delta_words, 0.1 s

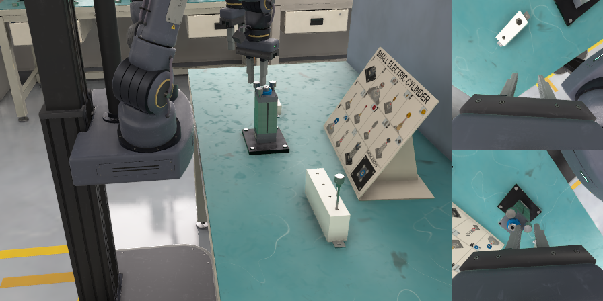R 81 490 1314, 0 100 0, -84 0 54, 27. L 27 457 1557, 0 100 0, -62 0 -78, 43. Base. Camera 680, -1 48 88, 100 1 0

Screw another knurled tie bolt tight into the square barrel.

R right 0 ccw 28 L right 0 B500500500
